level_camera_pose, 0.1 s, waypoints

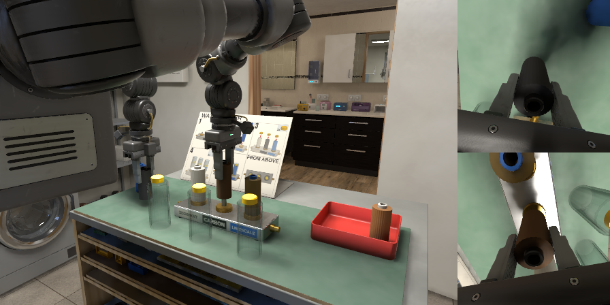R -15 247 804, 0 100 0, -54 0 -84, 41. L -269 299 928, 0 100 0, 54 0 84, 41. Base. Camera 402, 0 23 97, 100 1 0
R496562451500600500446500416041 L433575482500600500554500584041 B500500500

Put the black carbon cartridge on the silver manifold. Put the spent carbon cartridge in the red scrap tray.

R499542451500600501447500415030 L433557482500600500554500584030
